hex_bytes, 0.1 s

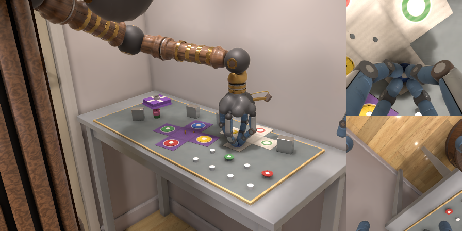R 423 356 620, 0 100 0, -65 0 76, 195, tips 0 -110 179, 109 0 179, 0 109 179, -109 0 179. L 185 567 1102, 0 100 0, 80 0 -60, 13, tips 0 15 178, 17 0 178, 0 -17 178, -18 0 178. Camera 598, -3 39 92, 100 7 0

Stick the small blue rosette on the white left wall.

800800800800800800000800800800800800800800800800800800800800800800800800800F40800800800800800800800800800800800800
